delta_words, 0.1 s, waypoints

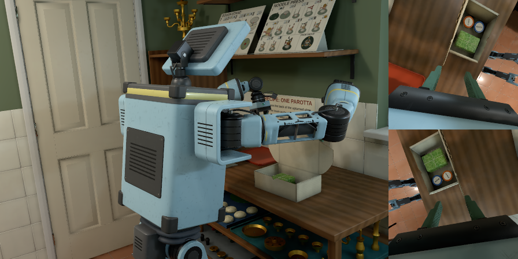R 522 388 1457, -16 96 23, 89 5 45, 55. L 316 389 1746, 15 97 -21, -71 -4 -70, 55. Base. Camera 650, -1 21 98, 100 7 0

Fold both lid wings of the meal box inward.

R right 19 down 17 away 23 tipaway 1 ccw 7 L right 33 down 17 away 6 tipnear 1 cw 8 tipright 2 B499500500
